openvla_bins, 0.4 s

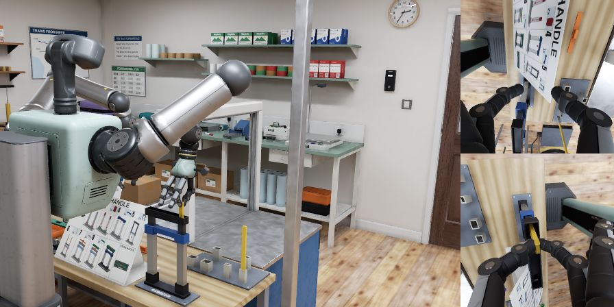R -162 163 1509, -13 99 4, -54 -4 -84, 0, tips 0 -9 143, 23 84 143, 0 7 146, -23 78 145. L -389 113 1706, -2 98 20, 56 -15 81, 37, tips 0 29 144, 23 -103 129, 0 -26 146, -23 -102 129. Base. Camera 814, 2 -98 -20

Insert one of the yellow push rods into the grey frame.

127 145 132 128 128 128 0 128 128 129 128 128 128 128 128 127 128 128 128 128 128 128 128 128 128 76 128 128 128 128 128 128 128 128 128 128 128 128 128 128 128
